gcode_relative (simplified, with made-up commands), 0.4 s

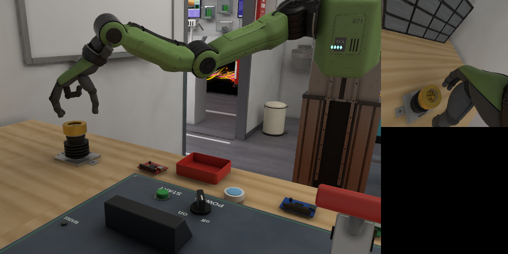R 608 -578 978, -13 -2 -99, 59 -80 -6, 70, tips 15 5 124, 24 89 125, 7 89 126, -10 41 66. Camera 1162 62 1185, -84 -46 -30, -49 87 2

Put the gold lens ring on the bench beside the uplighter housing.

G91 G1 X11.2 Y3.9 Z-3.9 A8.7 B-15.9 C-26.3 S70.1
